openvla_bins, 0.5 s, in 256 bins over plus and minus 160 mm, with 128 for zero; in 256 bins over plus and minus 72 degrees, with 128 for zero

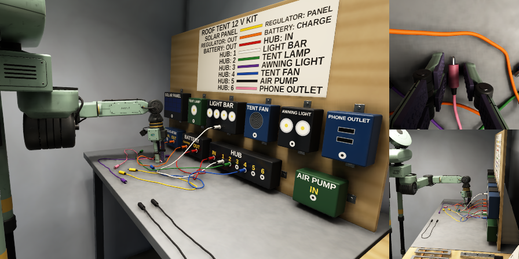R -169 138 1127, 7 99 13, -29 14 -95, 23. Base. Camera 350, 5 -99 -16

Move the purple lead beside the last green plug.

124 97 126 128 125 128 85 128 128 128
